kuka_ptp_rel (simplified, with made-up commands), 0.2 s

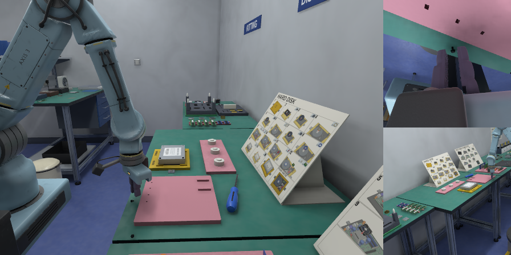R joints 88 29 2 137 -8 16 -33, 84 -346 855, 0 0 -100, -81 -59 0, 14. Torso joints 505. Base. Camera -508 -496 1219, 96 -3 -29, -3 -100 0

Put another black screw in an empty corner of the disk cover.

PTP_REL {A1 1.09, A2 0.04, A3 -0.17, A4 1.72, A5 0.47, A6 -2.03, A7 0.16}
